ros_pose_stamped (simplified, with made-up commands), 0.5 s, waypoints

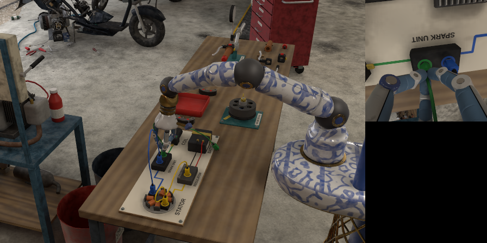R 643 52 921, 8 9 -99, 58 80 12, 2, tips 0 -7 146, 9 6 148, -9 4 146. Base. Camera 190 1355 1857, 24 -82 -51, -96 -28 0
pose: {position: {x: 0.6434, y: 0.0519, z: 0.9213}, orientation: {x: 0.309, y: 0.949, z: 0.058, w: 0.024}}
gripper: {position: 0.0021}
thumb: {thumb_x: 0.0000, thumb_y: -0.0072, thumb_z: 0.1457}
index: {index_x: 0.0088, index_y: 0.0056, index_z: 0.1477}
middle: {middle_x: -0.0087, middle_y: 0.0039, middle_z: 0.1457}
base: {forward: 0.0000, left: 0.0000, turn_left: 0.000}

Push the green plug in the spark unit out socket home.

pose: {position: {x: 0.6433, y: 0.0513, z: 0.9270}, orientation: {x: 0.310, y: 0.949, z: 0.054, w: 0.017}}
gripper: {position: 0.0048}
thumb: {thumb_x: 0.0000, thumb_y: 0.0059, thumb_z: 0.1382}
index: {index_x: -0.0110, index_y: -0.0066, index_z: 0.1339}
middle: {middle_x: 0.0112, middle_y: -0.0060, middle_z: 0.1341}
base: {forward: 0.0000, left: -0.0001, turn_left: 0.000}
